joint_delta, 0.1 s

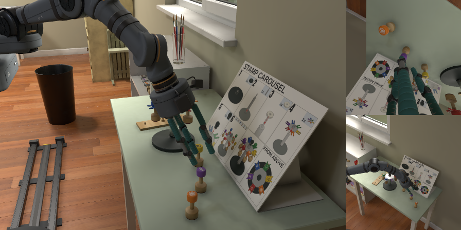R joints 1 46 66 60 8 39 40, 660 -407 111, 38 -16 -91, -85 33 -41, 48. Torso joints 822. Camera 406 -1123 570, 23 88 -42, 97 -25 -1

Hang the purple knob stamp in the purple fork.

R525486518478520510452500
